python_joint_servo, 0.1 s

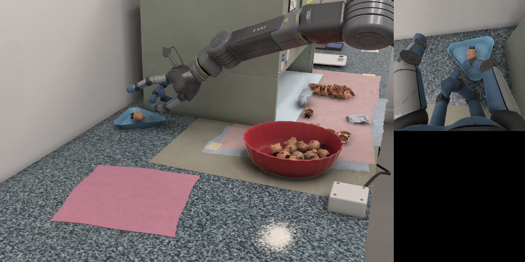R joints 150 -71 126 66 -75 -33 -98, 827 56 822, 76 12 -64, -45 -61 -65, 50, tips 0 -86 147, 21 0 147, 0 -21 94, -6 0 145. Camera 265 1144 1256, 34 -86 -39, -93 -38 1
arm.servo_j([2.614, -1.237, 2.193, 1.156, -1.317, -0.572, -1.713])
arm.gripper.move(0.050)
arm.move_thumb(0.000, -0.086, 0.147)
arm.move_index(0.021, 0.000, 0.147)
arm.move_middle(0.000, -0.021, 0.094)
arm.move_ring(-0.006, 0.000, 0.145)

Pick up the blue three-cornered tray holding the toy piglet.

arm.servo_j([2.657, -1.320, 2.236, 1.069, -1.278, -0.527, -1.729])
arm.gripper.move(0.049)
arm.move_index(0.022, 0.000, 0.147)
arm.move_ring(-0.007, 0.000, 0.145)
